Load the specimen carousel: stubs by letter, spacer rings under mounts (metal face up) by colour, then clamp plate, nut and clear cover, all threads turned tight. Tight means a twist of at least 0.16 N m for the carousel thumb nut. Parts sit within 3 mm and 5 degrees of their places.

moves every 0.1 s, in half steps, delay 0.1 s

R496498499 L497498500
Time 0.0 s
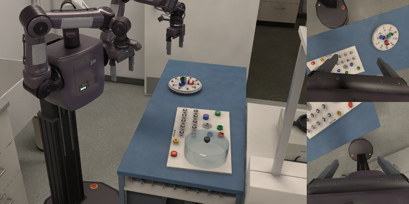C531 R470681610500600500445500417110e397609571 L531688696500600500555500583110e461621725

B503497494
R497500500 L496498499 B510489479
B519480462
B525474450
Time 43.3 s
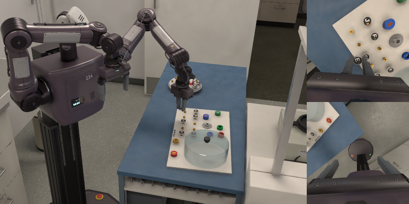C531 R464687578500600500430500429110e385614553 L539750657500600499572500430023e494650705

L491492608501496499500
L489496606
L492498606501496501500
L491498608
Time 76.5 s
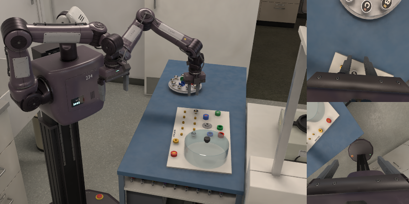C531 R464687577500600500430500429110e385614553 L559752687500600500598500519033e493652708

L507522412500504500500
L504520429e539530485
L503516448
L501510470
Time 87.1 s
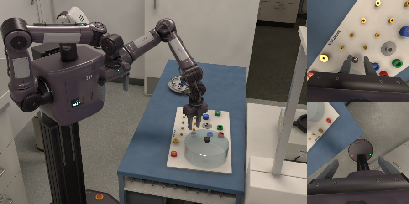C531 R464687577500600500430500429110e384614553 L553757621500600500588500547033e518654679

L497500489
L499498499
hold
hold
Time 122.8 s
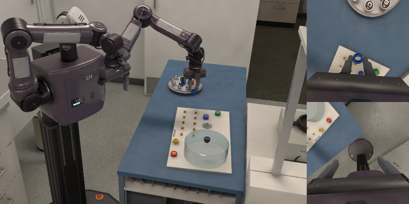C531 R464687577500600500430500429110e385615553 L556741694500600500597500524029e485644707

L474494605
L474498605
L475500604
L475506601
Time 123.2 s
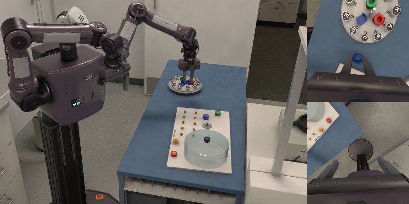C531 R464687577500600500430500429110e385615553 L552740714500600500597500524029e480643708

L476516597
L480526578
L484532554
L491536527
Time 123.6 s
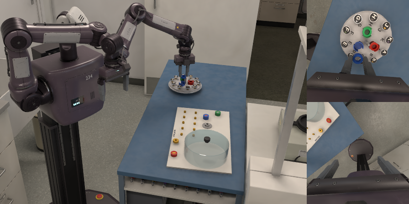C531 R464687578500600500430500429110e385615553 L547745736500600500597500524029e480646710

L496536507
L497522500
hold
hold
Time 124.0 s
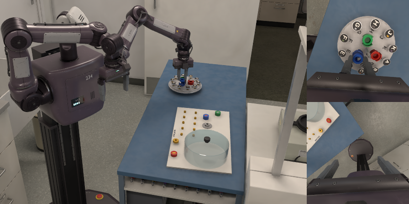C531 R464687577500600500430500429110e385615553 L546752739500600500597500524029e481648711

hold
hold
L497502500
L497506500
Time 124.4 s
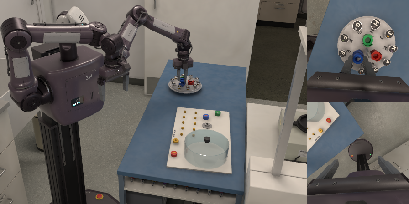C531 R464687577500600500430500429110e385615553 L546752739500600500597500524029e481648711

L497508500
L497508500
L497510500
L497508500
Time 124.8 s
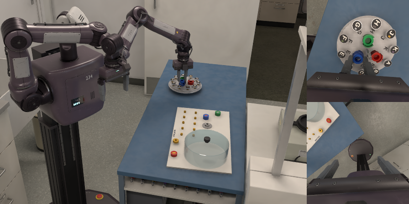C531 R464687577500600500430500429110e385615553 L546754739500600500597500524029e482649712

L497506497
hold
L497500500
hold
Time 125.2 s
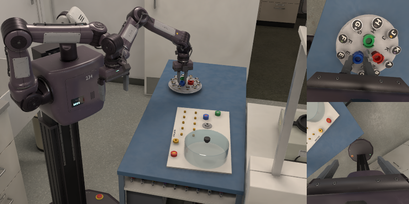C531 R464687577500600500430500429110e385615553 L546755738500600500597500524029e482650712

hold
hold
L497498500500500500510
hold
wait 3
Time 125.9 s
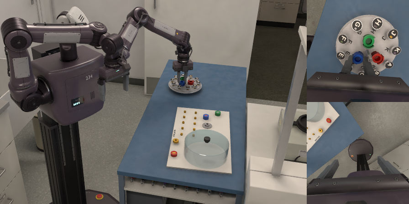C531 R464687577500600500430500429110e385615553 L546755739500600500597500524039e482650712

hold
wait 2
L496476499
L496452496
L495442482
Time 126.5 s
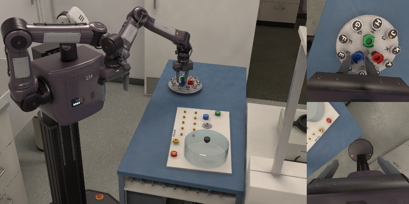C531 R464687578500600500430500429110e385615553 L546752739500600500597500524039e481647711

L494446463
L490452435
L486462411
L484470398
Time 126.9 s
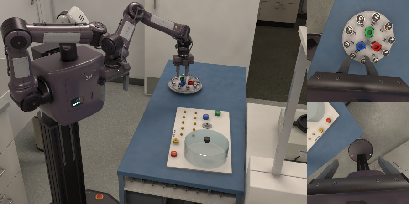C531 R464687577500600500430500429110e385615553 L545741728500600500597500524039e474641709

L485478394
L485484391e487506510
L484490393e495516514
L484492393
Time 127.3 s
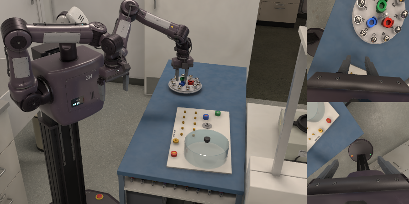C531 R464687577500600500429500429110e385614553 L543737707500600501597500524039e471640709

L484494393
L485496391
L484498390
L484500390
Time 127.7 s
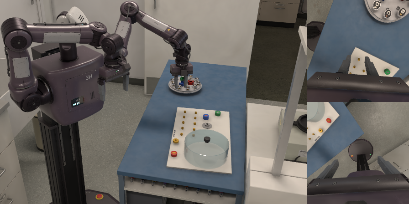C531 R464687577500600500430500429110e385615553 L540736683500600500597500524039e473643710

L485502391e552506483
L485504394
L484504393e566508472
L484506393e570506462
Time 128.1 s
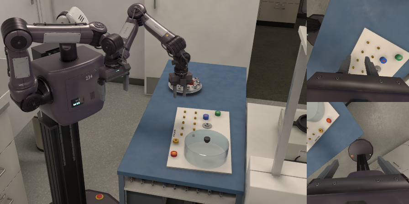C531 R464687577500600500430500429110e385615553 L537737659500600501597500524039e485645708

L482508391e567492445
L484510390e564488434
L485510391e562490427
L487512393e561496420
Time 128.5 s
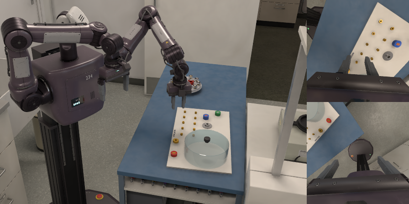C531 R464687577500600500430500429110e385614553 L534739632500600501597500524039e503643692

L487514393e552492411
L487516393
L485518391
L487524393e540510400
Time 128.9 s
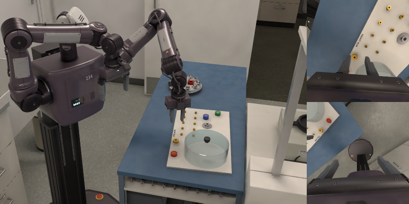C531 R464687577500600500430500429110e385614553 L531743608500600501597500524039e512641670

L487530396e546536409
L488538405e538542412
L489544420e528540416
L492542445e523538442
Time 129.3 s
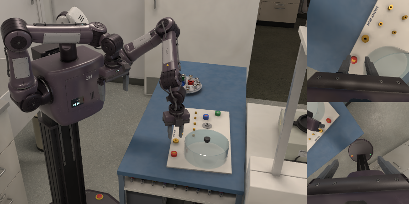C531 R464687577500600500430500429110e385614553 L528751586500600501597500524039e521649651

L495534470e515530464
L498518490
L499504499
hold
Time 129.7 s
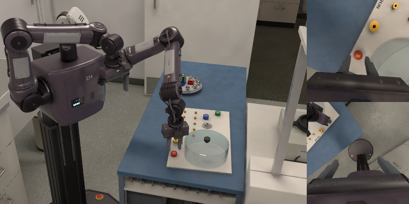C531 R464687577500600500430500429110e385614553 L528758581500600500597500524039e523653647

hold
L499506499
L499514499
L497520500
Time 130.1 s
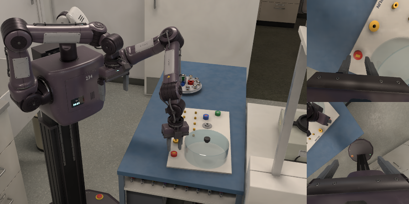C531 R464687577500600500430500429110e385614553 L528759580500600500597500524039e523653646

L496522501
L496520501
L497516500
L497508500
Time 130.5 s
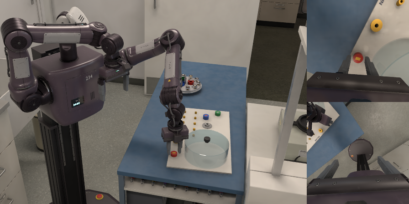C531 R464687577500600500430500429110e385614553 L528763581500600500597500524039e524655645

hold
hold
L497498500500500500461
hold
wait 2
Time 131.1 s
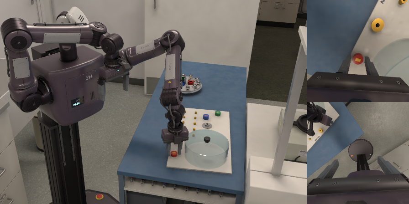C531 R464687577500600500430500429110e385614553 L528764580500600500597500524038e524656645

hold
hold
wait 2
L497476503
L499452507
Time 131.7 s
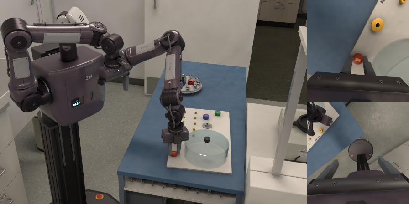C531 R464687577500600500430500429110e385614553 L528764581500600500597500524028e523655645

L500432520
L505422538500496500500
L510426559500494500500
L514436578501494499500
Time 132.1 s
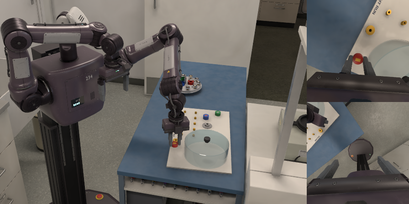C531 R464687577500600500430500429110e385614553 L528751585500600499597500525028e521650653

L516448590501494499500
L516460596501492501500e475498587
L517470597503492500500e463488581
L518476600501492499500e453482574
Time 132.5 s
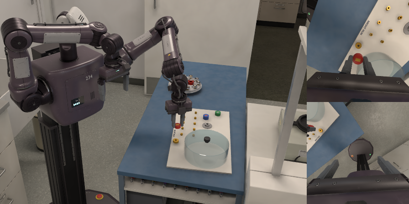C531 R464687578500600500430500429110e385614553 L532739604500600499595500530028e517649674

L518482603501492499500e446480570
L519488604503492500500e443480562
L519492604503494500500e439478552
L520494606501492499500e437478545
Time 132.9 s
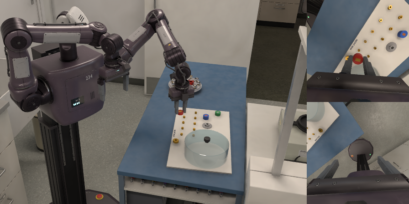C531 R464687577500600500430500429110e385614553 L536736626500600499594500535028e505645691

L519496607501492499500e443486542
L518498606501492499500e448492536
L519500604501492499500
L519502604503492500500e462502525
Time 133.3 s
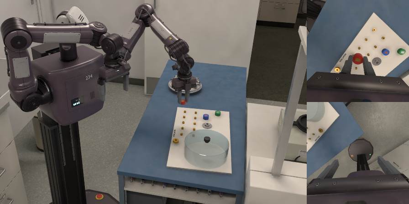C531 R464687577500600500430500429110e385614553 L542735652500600499591500541028e489642703

L518504603501492501500
L519506601500492500500
L520506603501494499500
L518508603501494499500
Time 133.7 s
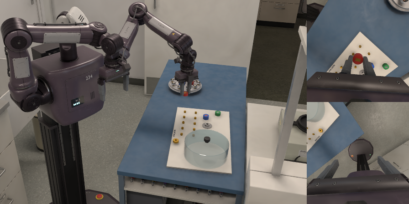C531 R464687577500600500430500429110e385614553 L546737675500600499589501546028e482642707

L516510602501492499500
L516512602501492499500
L519512601501492499500
L518514600501492499500
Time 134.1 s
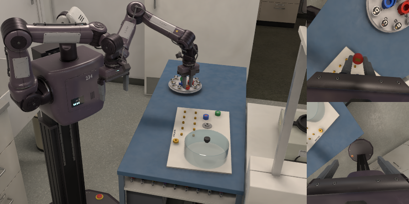C531 R464687577500600500430500429110e385614553 L551740698500600500586500551028e480642708

L518516600500494500500
L518518600500494500500
L518520600501492499500
L516522599503492500500
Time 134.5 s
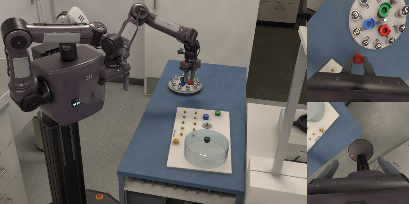C531 R464687577500600500430500429110e385614553 L555743717500600499584501555028e484645708

L516522593501492499500
L514524580501492499500
L511522561
L505518538500496500500
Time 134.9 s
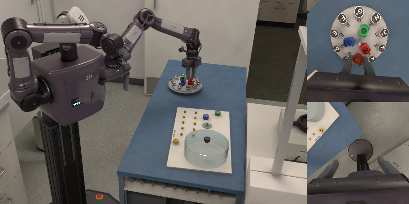C531 R464687577500600500430500429110e384614553 L559749738500600500580500560028e491652708

L500510517
L497502506501500499500
hold
hold
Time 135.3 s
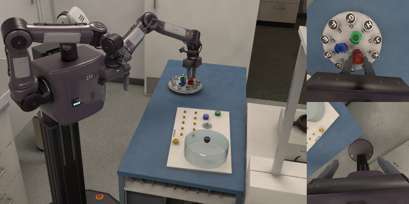C531 R464687577500600500430500429110e384614553 L560752743500600500579500561028e494655708

L497502497
L497506497
L499508499
L499508499
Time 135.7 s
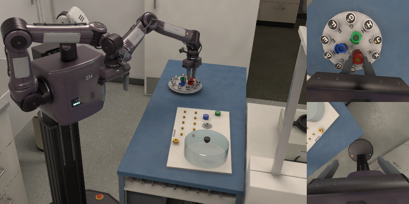C531 R464687577500600500430500429110e384614553 L560753743500600500579500561028e494656709

L497508500
L496506499
hold
L497498500
